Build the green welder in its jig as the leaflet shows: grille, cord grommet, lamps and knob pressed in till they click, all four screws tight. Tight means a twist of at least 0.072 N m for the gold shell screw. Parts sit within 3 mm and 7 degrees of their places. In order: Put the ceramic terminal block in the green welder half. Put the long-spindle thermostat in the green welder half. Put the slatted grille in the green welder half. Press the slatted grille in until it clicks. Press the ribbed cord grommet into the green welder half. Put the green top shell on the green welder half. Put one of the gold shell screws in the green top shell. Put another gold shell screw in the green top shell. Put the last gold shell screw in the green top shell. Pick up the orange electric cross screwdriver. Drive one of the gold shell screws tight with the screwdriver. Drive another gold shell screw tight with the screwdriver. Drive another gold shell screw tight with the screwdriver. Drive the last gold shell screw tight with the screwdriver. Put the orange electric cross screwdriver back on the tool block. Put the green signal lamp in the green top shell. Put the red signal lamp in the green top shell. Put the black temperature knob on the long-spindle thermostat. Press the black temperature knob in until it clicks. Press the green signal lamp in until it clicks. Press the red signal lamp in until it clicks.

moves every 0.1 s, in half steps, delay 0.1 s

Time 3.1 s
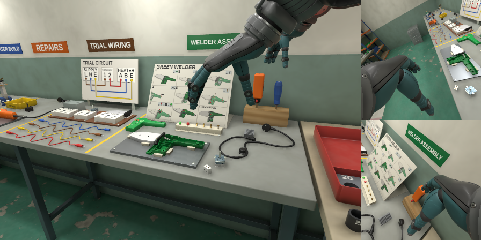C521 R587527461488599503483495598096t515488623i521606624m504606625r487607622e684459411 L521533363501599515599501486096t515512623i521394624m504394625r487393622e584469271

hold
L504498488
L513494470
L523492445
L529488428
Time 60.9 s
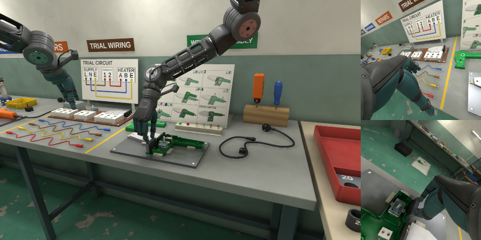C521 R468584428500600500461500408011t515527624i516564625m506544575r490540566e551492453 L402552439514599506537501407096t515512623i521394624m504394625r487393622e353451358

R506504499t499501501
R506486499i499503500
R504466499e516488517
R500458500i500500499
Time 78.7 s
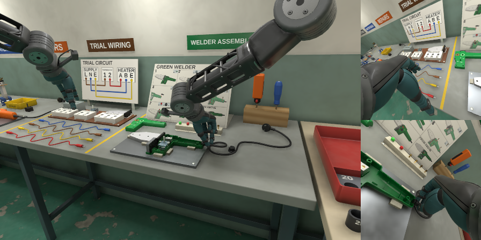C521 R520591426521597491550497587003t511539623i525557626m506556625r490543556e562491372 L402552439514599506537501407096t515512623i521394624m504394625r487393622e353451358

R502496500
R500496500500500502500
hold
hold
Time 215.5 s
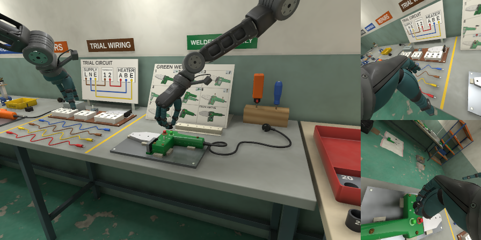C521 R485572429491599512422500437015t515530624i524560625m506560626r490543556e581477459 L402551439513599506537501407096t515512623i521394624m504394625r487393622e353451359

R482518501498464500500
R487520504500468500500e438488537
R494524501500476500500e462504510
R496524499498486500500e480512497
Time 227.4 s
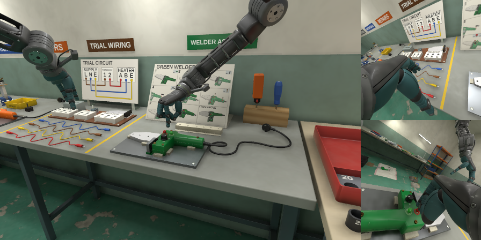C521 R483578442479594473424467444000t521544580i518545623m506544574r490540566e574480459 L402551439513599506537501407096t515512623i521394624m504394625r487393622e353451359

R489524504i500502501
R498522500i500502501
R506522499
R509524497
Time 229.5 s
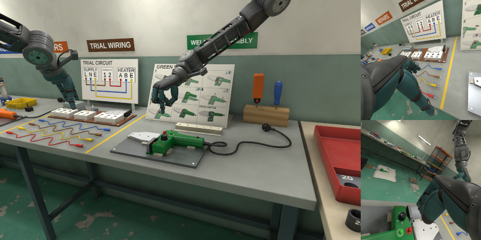C521 R481559434479594474424468444000t521544580i517548625m506544574r490540566e580471465 L402551439514599506537501407096t515512623i521394624m504394625r487393622e353451359

R503456470
R500476486
hold
hold
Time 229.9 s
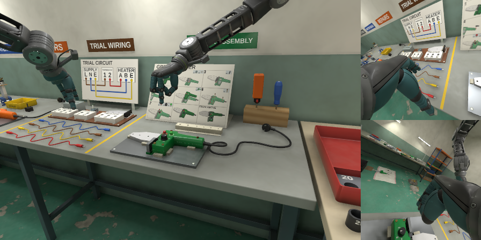C521 R482549428479594474424468444000t521544580i517548625m506544574r490540566e583466468 L402551439514599506537501407096t515512623i521394624m504394625r487393622e353451359

hold
hold
Rt500500508i499508502m500500504r500500501
Rt498492529i499527504m499504522r500499513
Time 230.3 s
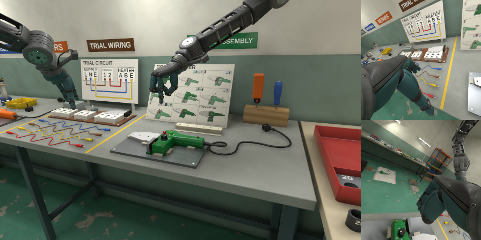C521 R481549428479594473424467444000t521544581i517548625m506544574r490540566e583466468 L402551439514599506537501407096t515512623i521394624m504394625r487393622e353451359

Rt495468542i502545502m498526543r498508537
Rt495449533i503545499m498551544r497544552
Rt497455513i505534495m499555525r497561539
Rt499473499i503519496m500533506r498550515
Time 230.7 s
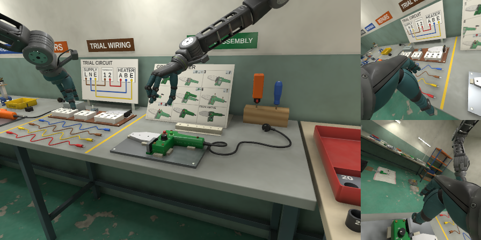C521 R481550428479594473424467444067t516505626i519593628m504581624r487564617e583466468 L402551439514599506537501407096t515512623i521394624m504394625r487393622e353451359

Rt499490497m500516499r501527500
Rr501512498
Rm500504500
Rt500499500
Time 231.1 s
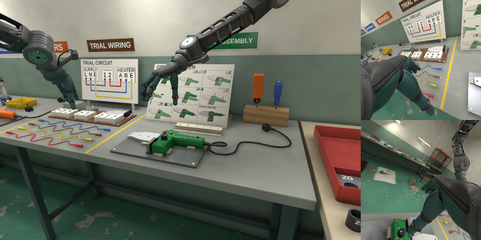C521 R481549428479594473424467444096t515489623i521606624m504606625r488605622e583466468 L402551439514599506537501407096t515512623i521394624m504394625r487393622e353451359

hold
hold
hold
hold
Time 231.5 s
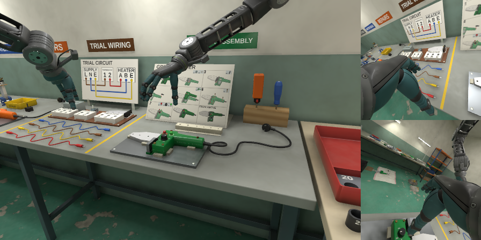C521 R481549428479594473424467444096t515488623i521606624m504606625r488606622e583466468 L402551439514599506537501407096t515512623i521394624m504394625r487393622e353451359

hold
hold
hold
hold
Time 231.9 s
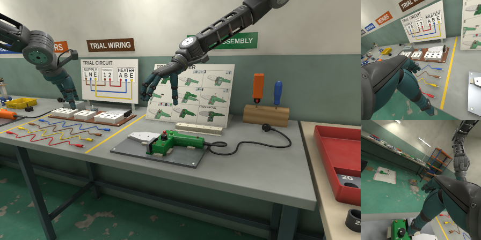C521 R481549428479594473424467444096t515488623i521606624m504606625r488606622e583466468 L402551439514599506537501407096t515512623i521394624m504394625r487393622e353451359

hold
hold
hold
hold
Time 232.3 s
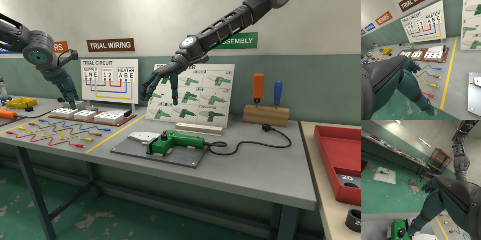C521 R481549428479594473424467444096t515488623i521606624m504606625r488606622e583466468 L402551439514599506537501407096t515512623i521394624m504394625r487393622e353451359

done
